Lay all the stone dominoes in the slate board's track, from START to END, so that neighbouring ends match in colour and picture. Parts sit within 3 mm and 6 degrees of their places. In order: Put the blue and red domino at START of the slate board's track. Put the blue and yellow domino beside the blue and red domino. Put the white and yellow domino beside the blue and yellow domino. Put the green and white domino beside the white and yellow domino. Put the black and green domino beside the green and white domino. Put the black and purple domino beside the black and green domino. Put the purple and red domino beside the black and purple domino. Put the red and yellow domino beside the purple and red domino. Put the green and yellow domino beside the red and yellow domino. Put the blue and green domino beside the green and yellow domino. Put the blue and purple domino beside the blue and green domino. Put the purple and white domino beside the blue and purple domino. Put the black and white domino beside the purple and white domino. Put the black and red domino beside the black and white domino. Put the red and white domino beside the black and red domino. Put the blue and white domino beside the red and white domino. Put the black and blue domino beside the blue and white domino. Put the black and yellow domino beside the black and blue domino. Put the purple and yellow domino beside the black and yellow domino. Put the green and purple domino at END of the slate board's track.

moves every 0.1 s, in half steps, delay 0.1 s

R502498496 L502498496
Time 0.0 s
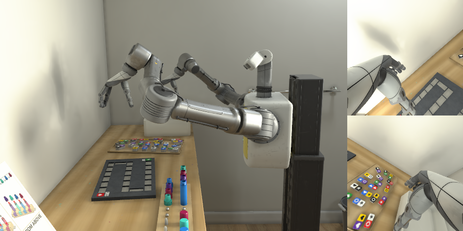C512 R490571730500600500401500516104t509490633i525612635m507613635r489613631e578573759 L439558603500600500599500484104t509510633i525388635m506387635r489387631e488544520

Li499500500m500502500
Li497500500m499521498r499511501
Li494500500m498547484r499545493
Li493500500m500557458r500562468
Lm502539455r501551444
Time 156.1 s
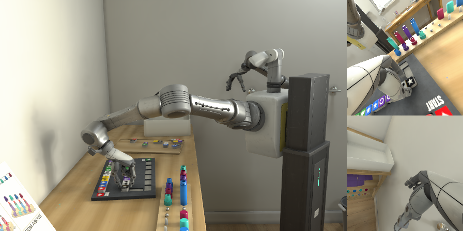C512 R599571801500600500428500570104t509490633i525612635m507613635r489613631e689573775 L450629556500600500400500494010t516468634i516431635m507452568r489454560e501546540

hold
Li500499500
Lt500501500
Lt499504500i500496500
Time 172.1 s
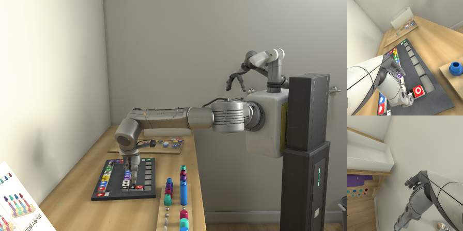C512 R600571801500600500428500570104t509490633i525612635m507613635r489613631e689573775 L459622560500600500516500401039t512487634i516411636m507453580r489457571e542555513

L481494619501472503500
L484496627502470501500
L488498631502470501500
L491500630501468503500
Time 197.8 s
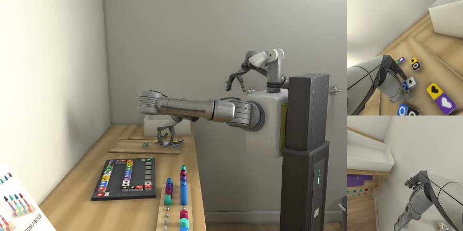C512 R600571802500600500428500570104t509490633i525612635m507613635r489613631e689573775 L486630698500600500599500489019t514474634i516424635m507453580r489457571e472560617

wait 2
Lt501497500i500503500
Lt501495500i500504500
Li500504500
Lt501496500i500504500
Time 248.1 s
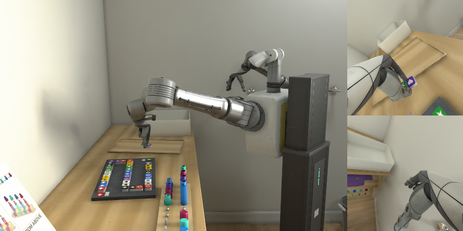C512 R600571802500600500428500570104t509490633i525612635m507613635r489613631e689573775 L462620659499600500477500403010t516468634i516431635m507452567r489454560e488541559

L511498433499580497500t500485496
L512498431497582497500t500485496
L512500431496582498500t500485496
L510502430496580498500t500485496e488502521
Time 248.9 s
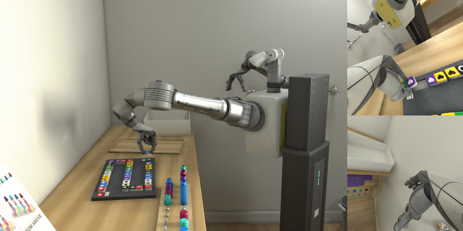C512 R600571802500600500428500570104t509490633i525612635m507613635r489613631e689573775 L466621633499600501403500476010t515468634i516431635m507452567r489454560e486544561

L504520482498520499500t500485495
L502510490498510499500t500485495
Lt500485496
Lt500485496
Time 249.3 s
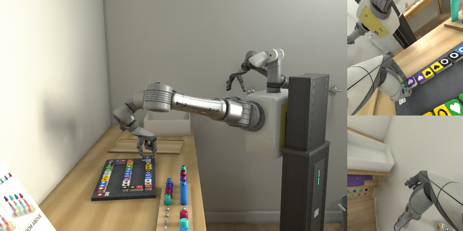C512 R600571802500600500428500570104t509490633i525612635m507613635r489613631e689573775 L466626628500600500400500493010t516468634i516431635m507452567r489454560e485546562

Lt500485496
Lt500485496
Lt500485496
L502498501t500485496
Lt500485496
Lt499485496
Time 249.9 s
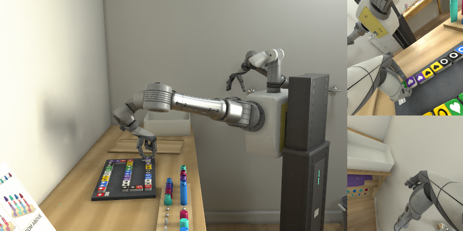C512 R600571802500600500428500570104t509490633i525612635m507613635r489613631e689573775 L466626628500600500400500494010t516468634i516431635m507452567r489454560e484546562

L503498499t499485496
Lt499485496
Lt499485495
L504500502t499485495
L504502502t499485496
L504506502t499485496
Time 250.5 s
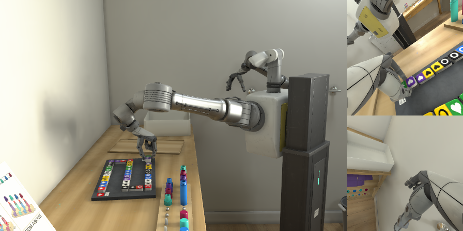C512 R600571802500600500428500570104t509490633i525612635m507613635r489613631e689573775 L467626628500600500400500494010t516468634i516431635m507452567r489454560e484546563

L503510499t499485496
L501510498t499485496
L501510498t499485496
L501506498t499485496
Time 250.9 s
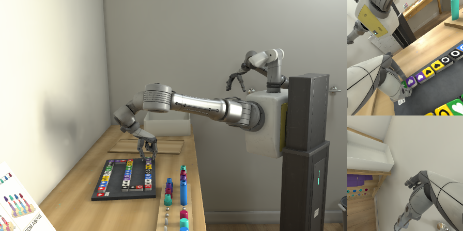C512 R600571802500600500428500570104t509490633i525612635m507613635r489613631e689573775 L467628629500600500400500494010t516468634i516431635m507452567r489454560e484547563

L503504499t499485495
Lt499485495
Lt499485495
Lt499485496
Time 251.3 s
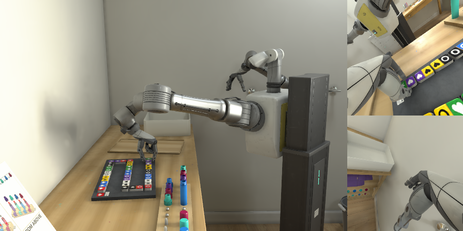C512 R600571802500600500428500570104t509490633i525612635m507613635r489613631e689573775 L467629629500600500400500494010t516468634i516431635m507452567r489454560e484547563

Lt499485496
L501498498t499489497i502510497
Lt500497499i501503499
Lt500501500i500499500
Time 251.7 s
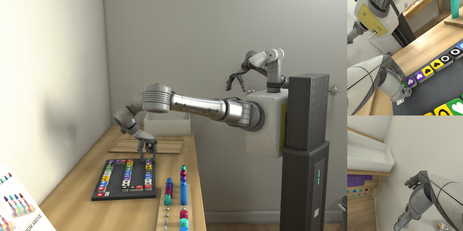C512 R600571802500600500428500570104t509490633i525612635m507613635r489613631e689573775 L467629629500600500400500494010t516468634i517431635m507452567r489454560e484547563

L501496498
L501494498
L503490499t500501500i500499500
L503484499t500503500i500497500
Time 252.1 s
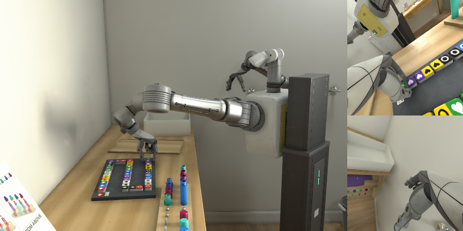C512 R600571802500600500428500570104t509490633i525612635m507613635r489613631e689573775 L467629629500600500400500494013t515470634i516430635m507452567r489454560e484547563

L503472499t499507500i500492500m500501504r500501504
L501454498t499510500i500490500m500502507r500501506
L501422498t498511500i500489500m499501509r500501506e508478497
L502396501t498511500i500489500m499500507r500501506e514468493
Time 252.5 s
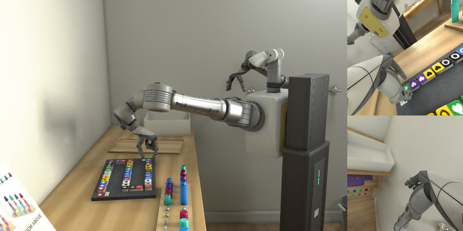C512 R600571802500600500428500570104t509490633i525612635m507613635r489613631e689573775 L467623629500600500400500494023t514477634i516422635m507453571r489455564e485546562

L503392499t498511500i500489500m500499505r500501505
L503408499t498511500i500489500
L501426498t498511500i500489500r500501502
L500444500t498511500i500489500m500500501
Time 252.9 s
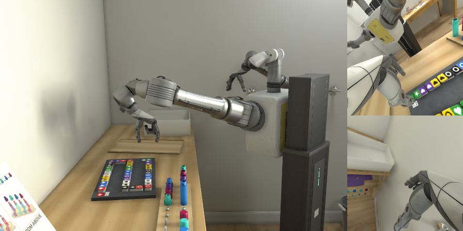C512 R600571802500600500428500570104t509490633i525612635m507613635r489613631e690573775 L467603629500600501400500494045t512491634i516407635m507453579r489456570e488540560

L501462498t498510499i500490500
L501478498t498510500i500490500
L501490498t499509499i500492499
L503496499
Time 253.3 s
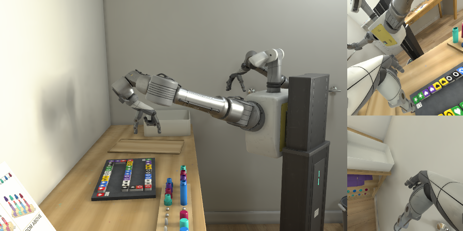C512 R600571802500600500428500570104t509490633i525612635m507613635r489613631e689573775 L467594629500600500400500494066t510505634i516392635m507453580r489457571e488539560

hold
hold
hold
hold
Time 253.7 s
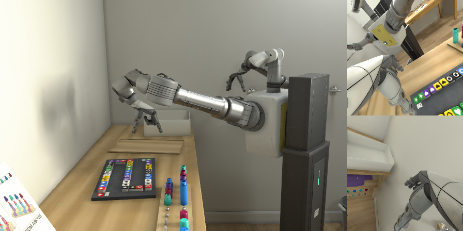C512 R600571802500600500428500570104t509490633i525612635m507613635r489613631e689573775 L467594629500600500400500494074t509510633i516388634m507453580r489457571e488539560

hold
hold
hold
hold
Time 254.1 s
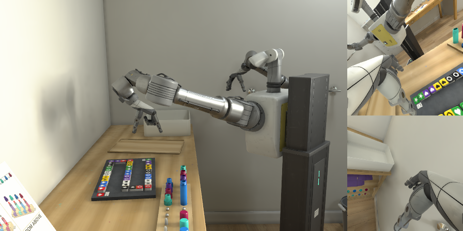C512 R600571802500600500428500570104t509490633i525612635m507613635r489613631e689573775 L467594629500600500400500494074t509510633i516388634m507453580r489457571e488539560

done
